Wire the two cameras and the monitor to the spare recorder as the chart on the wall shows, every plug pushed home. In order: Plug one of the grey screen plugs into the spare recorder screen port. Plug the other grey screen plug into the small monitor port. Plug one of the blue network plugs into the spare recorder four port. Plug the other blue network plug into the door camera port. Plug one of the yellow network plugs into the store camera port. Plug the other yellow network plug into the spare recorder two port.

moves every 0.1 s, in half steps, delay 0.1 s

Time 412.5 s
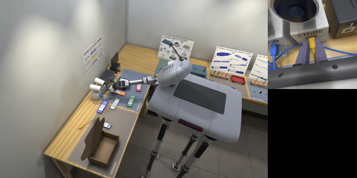C544 R440808555426562527532498595014e572757539

R497500502
R501500502
R504500500e506496499
R506498499e506494499
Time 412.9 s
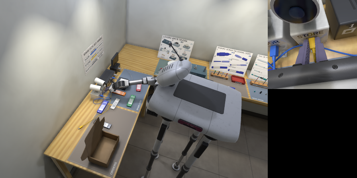C544 R440808555426561527532498595014e572757538

hold
hold
hold
R500498500
R497498502500500500510
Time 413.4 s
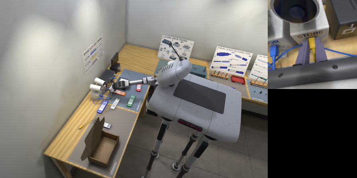C544 R440808555425561527532498595014e573757538

R497498502
R497498502
hold
R502498499
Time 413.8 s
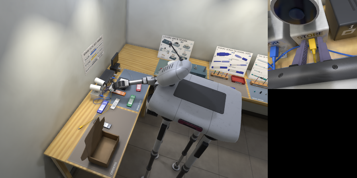C544 R440808555425561527532498595024e572757539

R521484492
R536464482500498500500
R530440460502490499500
R512428437503482498500e517424493
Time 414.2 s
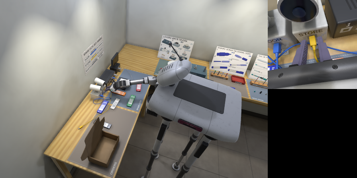C544 R442806554425561527532498595024e576754538

R494440411505470497500e501420495
R484458389505462497497e489436497
R484476377506460499500e483454498
R487488374506458499500
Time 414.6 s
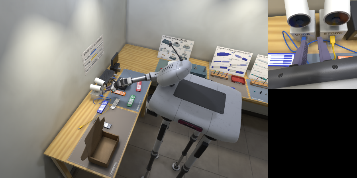C544 R443792535422561513512494599024e577740536

R484496373506458499500
R478500374507456500495
R468500377507456500500e435476508
R458500381507456500500e416472507
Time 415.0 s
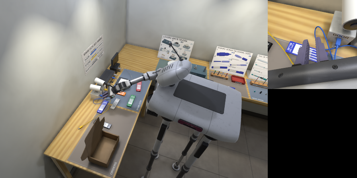C544 R440790508421561492481488597016e570734537

R444500384508456502500e398470504
R433502393506456503496e384472496
R427506399506458503500e381482491
R428514401506460503500e382504488
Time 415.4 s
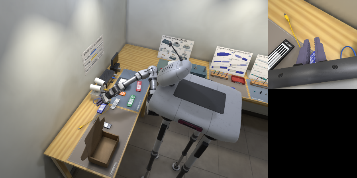C544 R428790483427561471451482585012e549728538

R437532405505460504500e393536491
R450550411505464504500
R463562429505474504500
R476562447502482503503
